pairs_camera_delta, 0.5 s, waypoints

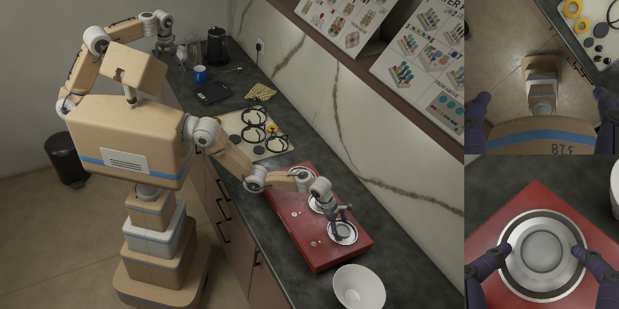R 451 306 1442, 49 76 43, -43 64 -64, 76, tips 0 -47 146, 0 46 147. L -285 -375 1579, -3 70 72, 97 19 -14, 126, tips 0 75 146, 0 -74 147. Base. Camera 1333, 3 -70 -72

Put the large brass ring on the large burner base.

R: position x=-2 y=-26 z=-12 rotation rx=-0.2 ry=-0.3 rz=-1.1 grip=+16 thumb thumb_x=+0 thumb_y=-9 thumb_z=+0 index index_x=+0 index_y=+9 index_z=+0 | L: position x=+0 y=+0 z=+0 rotation rx=+0.0 ry=+0.0 rz=+0.0 | base forward=+0 left=+0 turn_left=+0.0
